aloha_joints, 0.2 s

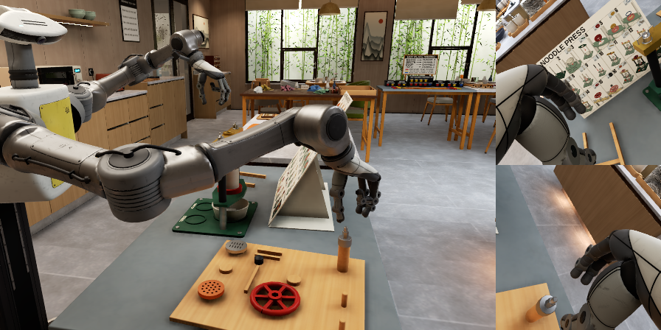R joints 67 54 -47 72 73 -66 8, 826 -346 162, 0 0 -100, 94 35 0, 49, tips 13 18 134, 26 83 136, 7 83 135, -11 43 71. L joints 76 89 -46 106 -83 75 -160, 553 303 332, 0 0 -100, -94 34 0, 49, tips 13 -18 134, 25 -83 136, 7 -84 135, -11 -43 71. Torso joints 594. Base. Camera 508 -1041 492, 12 95 -29, 99 -13 -1
[1.321, 1.556, -0.809, 1.848, -1.455, 1.301, -2.800, 0.47, 0.013, -0.018, 0.134, 0.025, -0.083, 0.136, 0.007, -0.084, 0.135, -0.011, -0.043, 0.071, 1.174, 0.935, -0.816, 1.253, 1.278, -1.146, 0.137, 0.47, 0.013, 0.018, 0.134, 0.026, 0.083, 0.136, 0.007, 0.083, 0.135, -0.011, 0.043, 0.071, 0.594, 0.000, 0.000, 0.000]

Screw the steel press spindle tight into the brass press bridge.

[1.321, 1.555, -0.809, 1.847, -1.455, 1.301, -2.800, 0.47, 0.013, -0.018, 0.134, 0.025, -0.083, 0.136, 0.007, -0.084, 0.136, -0.011, -0.044, 0.070, 1.145, 0.933, -0.820, 1.285, 1.252, -1.128, 0.170, 0.48, 0.013, 0.018, 0.134, 0.026, 0.083, 0.136, 0.007, 0.083, 0.135, -0.011, 0.043, 0.072, 0.594, 0.000, 0.000, 0.000]
